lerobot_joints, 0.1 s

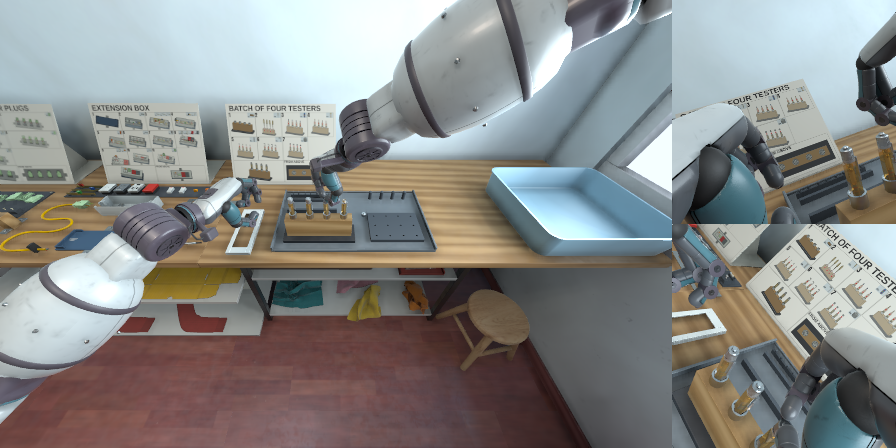R joints 157 21 -138 112 67 -29 76, 721 27 154, 0 1 -100, 87 50 0, 0, tips 23 43 134, 27 70 136, 9 56 79. L joints 42 51 -14 128 34 -45 43, 703 217 134, 45 -39 -80, -85 7 -51, 10, tips 24 -36 133, 26 -80 135, 9 -54 93. Torso joints 391. Base. Head 0 45. Camera 232 -1 544, 71 0 -71, 0 -100 0
{"right_j1.pos": 157.0, "right_j2.pos": 21.2, "right_j3.pos": -137.9, "right_j4.pos": 112.1, "right_j5.pos": 67.3, "right_j6.pos": -28.6, "right_j7.pos": 76.3, "right_grip.pos": 0, "right_thumb_x.pos": 23.4, "right_thumb_y.pos": 42.9, "right_thumb_z.pos": 133.7, "right_index_x.pos": 27.0, "right_index_y.pos": 70.3, "right_index_z.pos": 135.8, "right_middle_x.pos": 8.8, "right_middle_y.pos": 55.8, "right_middle_z.pos": 78.7, "left_j1.pos": 41.6, "left_j2.pos": 51.3, "left_j3.pos": -14.4, "left_j4.pos": 128.0, "left_j5.pos": 33.5, "left_j6.pos": -45.0, "left_j7.pos": 43.2, "left_grip.pos": 9, "left_thumb_x.pos": 24.1, "left_thumb_y.pos": -36.5, "left_thumb_z.pos": 133.1, "left_index_x.pos": 25.9, "left_index_y.pos": -80.2, "left_index_z.pos": 135.1, "left_middle_x.pos": 8.9, "left_middle_y.pos": -54.4, "left_middle_z.pos": 92.8, "t1.pos": 391.0, "forward.pos": 0.0, "left.pos": 0.0, "turn_left.pos": 0.0, "pan.pos": 0.0, "tilt.pos": 45.0}

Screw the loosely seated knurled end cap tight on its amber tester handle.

{"right_j1.pos": 155.3, "right_j2.pos": 19.6, "right_j3.pos": -133.8, "right_j4.pos": 114.0, "right_j5.pos": 63.6, "right_j6.pos": -45.4, "right_j7.pos": 97.8, "right_grip.pos": 0, "right_thumb_x.pos": 25.0, "right_thumb_y.pos": 51.1, "right_thumb_z.pos": 129.6, "right_index_x.pos": 28.0, "right_index_y.pos": 63.8, "right_index_z.pos": 132.6, "right_middle_x.pos": 8.9, "right_middle_y.pos": 55.8, "right_middle_z.pos": 78.6, "left_j1.pos": 41.4, "left_j2.pos": 51.4, "left_j3.pos": -14.2, "left_j4.pos": 128.0, "left_j5.pos": 33.6, "left_j6.pos": -44.8, "left_j7.pos": 43.2, "left_grip.pos": 9, "left_thumb_x.pos": 24.1, "left_thumb_y.pos": -36.2, "left_thumb_z.pos": 133.4, "left_index_x.pos": 25.6, "left_index_y.pos": -80.2, "left_index_z.pos": 135.0, "left_middle_x.pos": 8.9, "left_middle_y.pos": -54.5, "left_middle_z.pos": 93.0, "t1.pos": 391.1, "forward.pos": 0.1, "left.pos": 0.1, "turn_left.pos": 0.0, "pan.pos": 0.0, "tilt.pos": 45.0}
